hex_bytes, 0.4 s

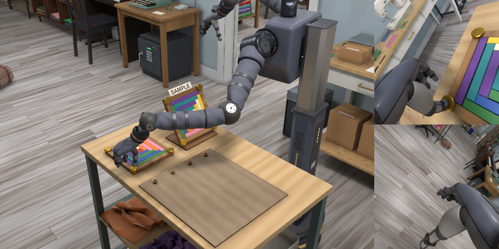R 107 651 1992, 0 100 0, -76 0 65, 96, tips 15 -12 123, 21 106 124, 4 106 125, -13 107 122, -28 104 102. L -262 943 1306, 0 100 0, 100 0 8, 28, tips 15 -17 124, 15 -77 126, 6 -43 74, -10 -40 66, -22 -40 58. Base. Camera 992, -1 51 86, 100 2 0

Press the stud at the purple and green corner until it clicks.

8008008008008008000008008008008008008008008008008008008008008008008037E8908800800800B4B800800800800800800800800800800800800805807812800800800
